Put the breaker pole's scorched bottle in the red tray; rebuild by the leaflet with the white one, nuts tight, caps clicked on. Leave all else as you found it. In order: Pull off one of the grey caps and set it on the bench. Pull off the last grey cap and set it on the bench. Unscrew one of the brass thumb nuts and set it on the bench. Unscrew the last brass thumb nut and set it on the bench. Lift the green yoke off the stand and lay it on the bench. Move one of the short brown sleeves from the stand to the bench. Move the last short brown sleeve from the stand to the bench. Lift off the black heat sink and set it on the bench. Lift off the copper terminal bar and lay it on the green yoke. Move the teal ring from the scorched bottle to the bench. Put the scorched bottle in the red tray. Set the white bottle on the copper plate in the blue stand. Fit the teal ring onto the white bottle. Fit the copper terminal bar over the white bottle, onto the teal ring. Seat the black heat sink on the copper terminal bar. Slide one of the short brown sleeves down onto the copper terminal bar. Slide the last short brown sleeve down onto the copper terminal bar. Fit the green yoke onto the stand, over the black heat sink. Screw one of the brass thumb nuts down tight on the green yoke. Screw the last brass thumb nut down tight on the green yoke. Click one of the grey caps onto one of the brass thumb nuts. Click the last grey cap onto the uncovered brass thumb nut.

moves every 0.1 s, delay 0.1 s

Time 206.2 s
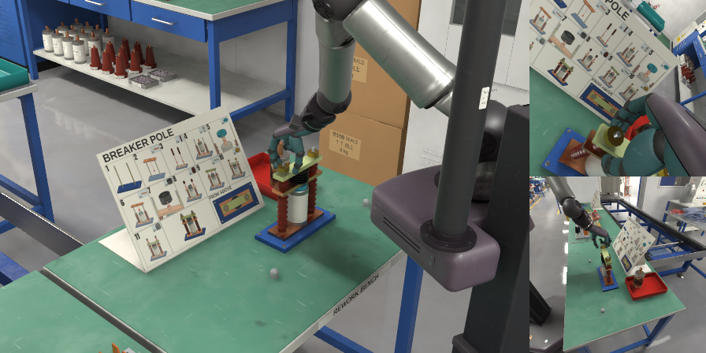C529 R519685604500600500423500564038t515522625i524578626m507572626r490541566l479539560e536564535

R489500521i499493500m500499500e496509511
R472500517i500493499e494509506
R476500504i500498500m500501500e496504498
R487500489
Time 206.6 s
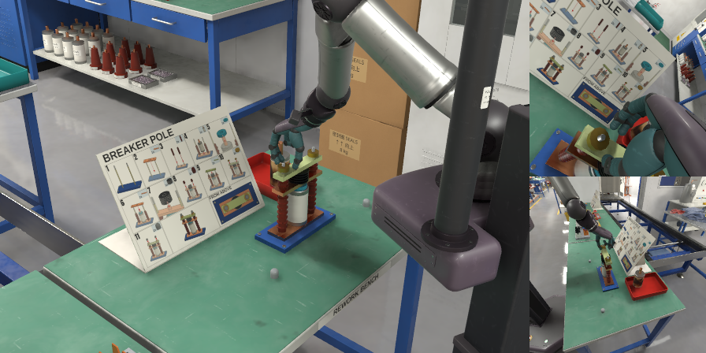C529 R514686610500600500424501565034t515522625i524570625m506571625r490541566l479539560e535567538

R491499479i500501500
R485498480i500501500
R479499486
R487499484t506504500
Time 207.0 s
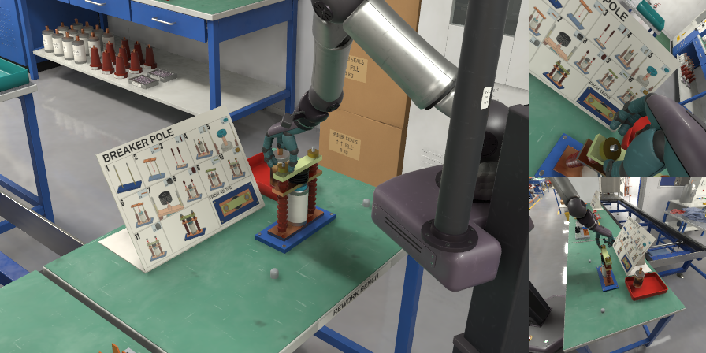C529 R512685605501600500424500565040t511517625i524571625m506572625r490541566l479539560e535566534

R507499471t506508499e499495479
R522499471t503508499
R522499487t500502500
R517499510t498499500
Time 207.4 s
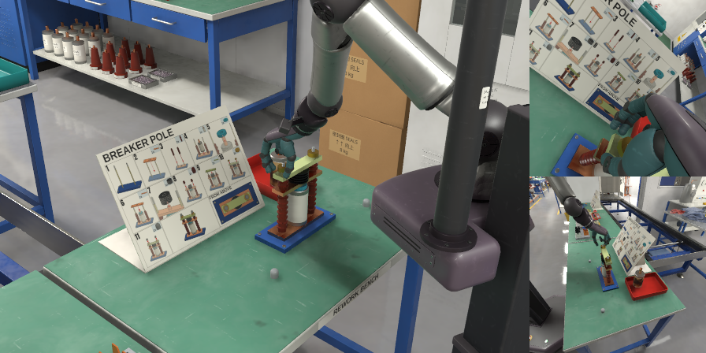C529 R512685597500600500424500565034t517523624i524572626m506572625r490541566l479539560e534564529

R518500527
R526500529
R532500522m499496499e502505520
R517500517m499496499
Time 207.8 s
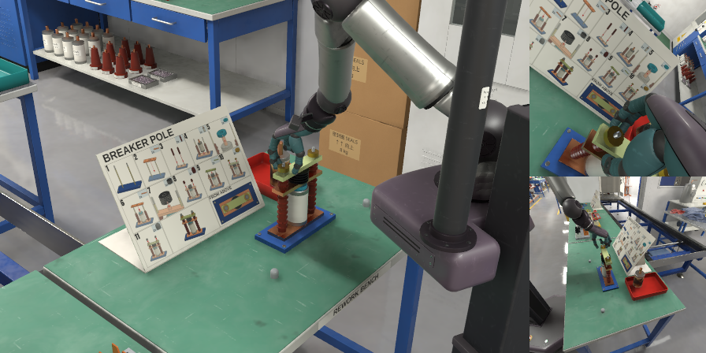C529 R517685603500600500423500564038t515522624i525576626m506573626r490541566l479539560e535565533

R489500521i499494499m500499500
R472500517i499493499
R477500505
R487499489i501500500
